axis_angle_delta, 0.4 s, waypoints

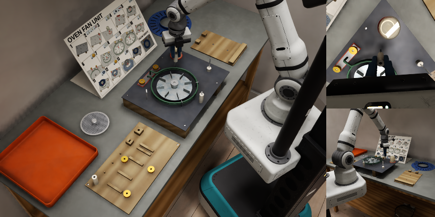R 507 208 142, 0 0 -100, -26 -97 0, 16. Base. Camera -401 826 1170, 52 -32 -79, -52 -85 0

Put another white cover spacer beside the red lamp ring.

position: 0.0 0.0 -3.4; gripper: 0.0
base: 0.0 0.0 0.0
